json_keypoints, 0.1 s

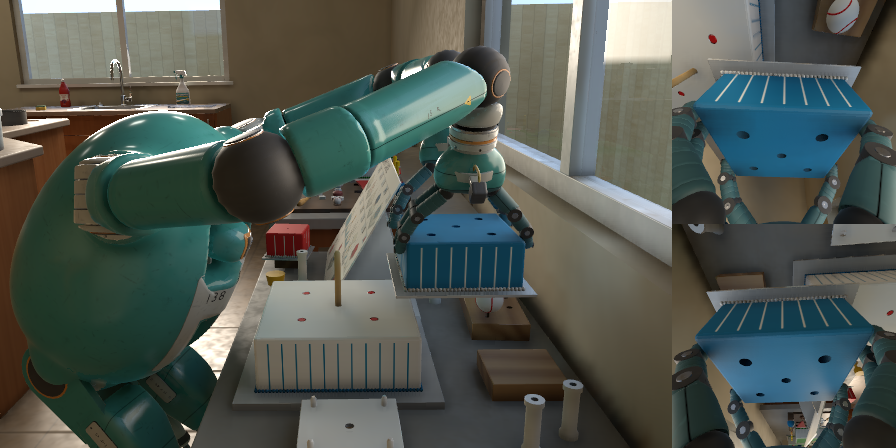R 566 -122 228, -6 25 -97, -96 -26 0, 126, tips 0 -87 137, 12 88 137, -12 87 138. L 538 -18 229, 7 -25 -97, 97 26 0, 126, tips 0 87 138, 12 -89 137, -12 -87 138. Base. Camera 623 -940 474, -27 93 -26, 96 28 -2
{"right": {"points": [574.1, -151.9, 344.1, 636.9, -102.8, 228.4, 495.9, -141.3, 227.9], "thumb": [0.0, -87.5, 137.2], "index": [11.5, 87.9, 136.9], "middle": [-11.5, 86.9, 137.9]}, "left": {"points": [529.9, 12.4, 344.8, 608.8, 1.4, 229.1, 467.8, -36.5, 228.7], "thumb": [0.0, 86.9, 137.6], "index": [11.5, -88.7, 136.7], "middle": [-11.5, -87.4, 137.6]}, "base": [0.0, 0.0, 0.000]}

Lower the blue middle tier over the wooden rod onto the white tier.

{"right": {"points": [544.8, -149.7, 372.0, 607.4, -100.4, 256.3, 466.4, -138.7, 255.9], "thumb": [0.0, -61.3, 147.4], "index": [11.5, 68.2, 145.8], "middle": [-11.5, 64.0, 146.9]}, "left": {"points": [500.5, 12.0, 371.9, 579.0, 0.6, 255.9, 437.7, -36.8, 256.0], "thumb": [0.0, 60.1, 147.5], "index": [11.5, -68.4, 145.5], "middle": [-11.5, -68.2, 145.6]}}
